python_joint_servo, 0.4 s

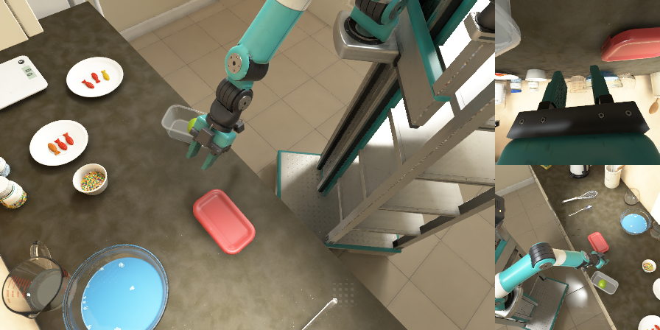R joints -40 54 97 -7 -9 -16, 668 317 998, 39 50 -78, -83 55 -7, 40. Torso joints 818. Camera 582 713 1696, -4 -49 -87, -99 -6 8
arm.servo_j([-0.707, 0.939, 1.687, -0.127, -0.153, -0.280])
arm.gripper.move(0.040)
torso.move(0.818)

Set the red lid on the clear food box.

arm.servo_j([-0.902, 1.008, 1.625, 0.111, -0.316, 0.041])
arm.gripper.move(0.036)
